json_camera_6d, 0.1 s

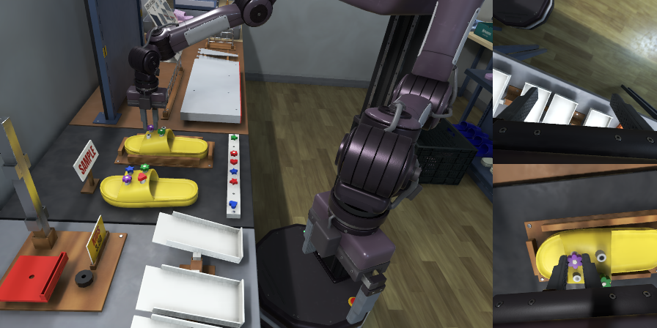R -301 -122 1077, -8 80 59, 100 5 7, 21. L 122 163 495, -8 80 59, 37 57 -73, 110. Base. Camera 650, 8 -81 -59
{"right": {"position": [-0.301, -0.122, 1.077], "rotation": [-0.024, -0.593, 0.805, 0.996, 0.052, 0.068], "gripper": 0.021}, "left": {"position": [0.122, 0.163, 0.495], "rotation": [0.927, -0.158, 0.341, 0.367, 0.573, -0.733], "gripper": 0.110}, "base": [0.000, 0.000, 0.000]}

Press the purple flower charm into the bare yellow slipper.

{"right": {"position": [-0.300, -0.115, 1.081], "rotation": [-0.023, -0.592, 0.805, 0.996, 0.053, 0.068], "gripper": 0.000}, "left": {"position": [0.123, 0.163, 0.495], "rotation": [0.927, -0.159, 0.341, 0.367, 0.573, -0.732], "gripper": 0.110}, "base": [0.000, 0.000, 0.000]}
